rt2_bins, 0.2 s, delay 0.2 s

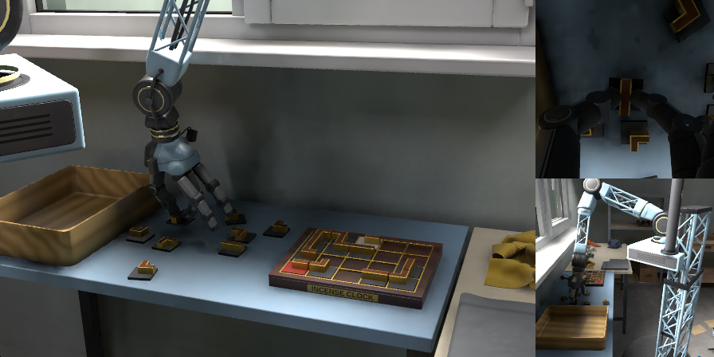R 493 369 54, 14 11 -98, 50 -87 -3, 9, tips 0 -16 175, 30 107 170, 0 16 177, -30 107 170. Camera -61 -992 624, 47 82 -33, 86 -51 -3

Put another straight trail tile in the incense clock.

0 153 90 135 128 127 131 255 128 128 128 128 127 128 128 128 128 128 128 128
